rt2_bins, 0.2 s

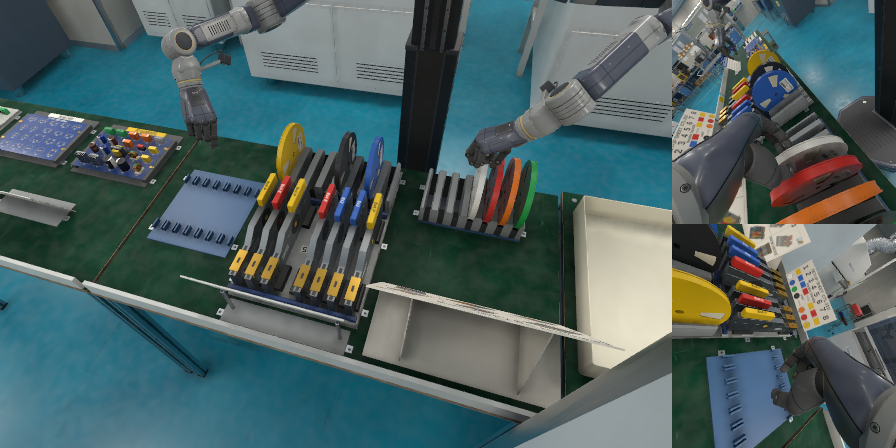R 444 -498 1012, 13 -13 -98, 71 71 0, 16, tips 15 25 124, 15 68 125, 6 43 74, -10 40 66, -21 39 59. L 331 206 988, 0 0 -100, -1 100 0, 20, tips 15 -29 124, 24 -64 125, 7 -65 125, -10 -40 66, -21 -39 59. Base. Camera 1101 116 1716, -55 -23 -80, -31 95 -7

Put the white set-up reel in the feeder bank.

0 128 128 128 128 128 128 214 128 128 128 128 128 128 128 128 128 128 128 128 128 128 128 128 128 127 128 128 128 203 128 128 128 128 128 128 128 128 128 128 128 128 128 128 128 128 128 128
